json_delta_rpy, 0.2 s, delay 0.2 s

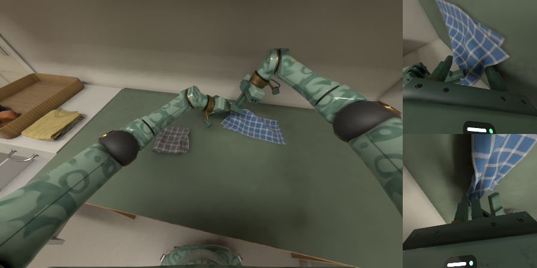R 675 -159 874, 4 42 -91, -99 -9 -8, 8. L 649 -141 850, 16 -85 -50, 50 51 -70, 73. Base. Head 0 50. Camera 195 0 1252, 64 0 -77, 0 -100 0

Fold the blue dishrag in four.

{"right": {"position": {"x": 0.0, "y": 0.4, "z": -0.3}, "rotation": {"roll": 0.4, "pitch": 0.0, "yaw": 0.1}, "grip": 0.04}, "left": {"position": {"x": -2.3, "y": -1.3, "z": 0.2}, "rotation": {"roll": 0.0, "pitch": 0.3, "yaw": 0.2}}}
